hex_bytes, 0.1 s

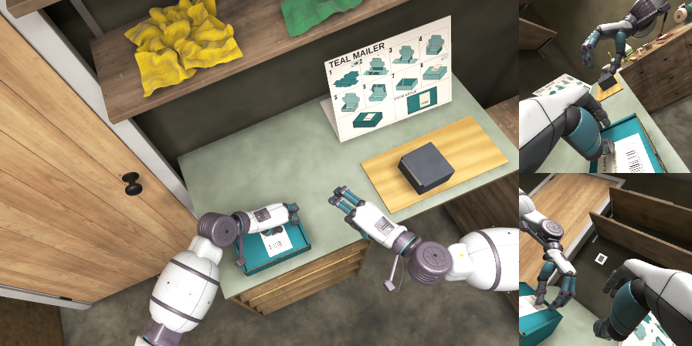R 82 1000 348, -49 68 55, -45 -74 50, 59, tips 21 18 153, 30 98 154, 5 98 154. L -84 1101 344, 24 96 11, -85 27 -46, 26, tips 21 -34 153, 30 -80 155, 6 -81 154. Base. Camera 1200, -13 90 42, 99 15 0

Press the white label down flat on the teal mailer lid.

8008008008008008008028008008008008008008008008007CA80582E800800800C9B7FD7F4800800800800800800800800800800
